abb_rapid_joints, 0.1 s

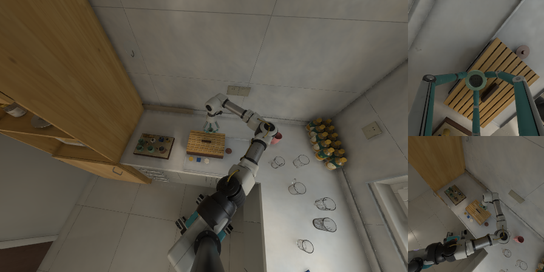R joints 59 86 -58 90 -93 90 48, 439 -538 142, 0 0 -100, -71 71 0, 49, tips 0 -31 199, 26 16 199, -26 16 199. Torso joints 366. Base. Head -46 59. Camera 47 -62 1076, 36 -37 -86, -72 -70 0
MoveAbsJ [59.3,85.9,-57.7,89.7,-92.6,89.8,48.1], vmax, fine, tool0;
g_MoveTo 48.6;
Set_thumb [0.0,-31.0,198.6];
Set_index [26.0,15.5,199.0];
Set_middle [-26.4,15.7,199.2];
Set_torso [366.0];
Set_base [0.0,0.0,0.0];
Set_head [-45.8,58.8];

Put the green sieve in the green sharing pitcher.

MoveAbsJ [64.2,77.2,-59.3,90.8,-96.2,93.6,56.6], vmax, fine, tool0;
g_MoveTo 33.7;
Set_thumb [0.0,-18.0,195.5];
Set_index [10.0,4.7,194.1];
Set_middle [-9.4,5.0,193.8];
